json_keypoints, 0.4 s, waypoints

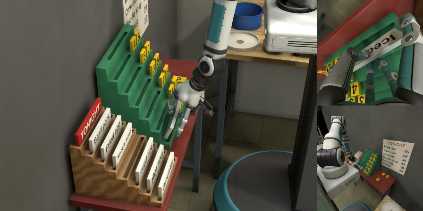R 452 283 98, 47 -12 -88, 88 -5 48, 10, tips 0 -14 146, 93 -30 143, 7 10 146, -7 10 146, -93 -30 143. Base. Camera 287 1773 1191, 12 -81 -58, -99 -14 -1
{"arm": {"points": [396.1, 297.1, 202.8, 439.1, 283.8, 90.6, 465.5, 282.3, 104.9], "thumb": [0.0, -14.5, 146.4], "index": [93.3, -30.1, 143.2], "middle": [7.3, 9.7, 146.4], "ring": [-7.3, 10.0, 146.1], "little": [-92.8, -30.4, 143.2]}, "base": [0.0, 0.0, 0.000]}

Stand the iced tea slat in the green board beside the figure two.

{"arm": {"points": [397.0, 298.6, 193.2, 442.3, 284.6, 82.5, 460.0, 283.5, 91.7], "thumb": [0.0, -9.3, 144.1], "index": [93.4, -30.0, 143.1], "middle": [6.1, 6.0, 144.4], "ring": [-5.3, 6.6, 144.3], "little": [-92.9, -30.3, 143.2]}, "base": [0.0, -0.1, 0.000]}
